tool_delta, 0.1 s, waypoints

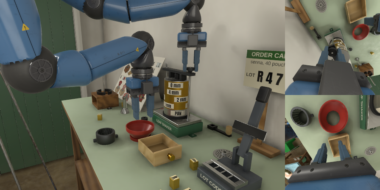R -2 238 627, 0 100 -1, 92 0 38, 38. L 171 104 732, 1 100 0, -99 1 12, 29. Base. Camera 361, 0 27 96, 100 2 0

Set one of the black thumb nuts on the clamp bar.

R501501500 L500500502500501603473 B500500500
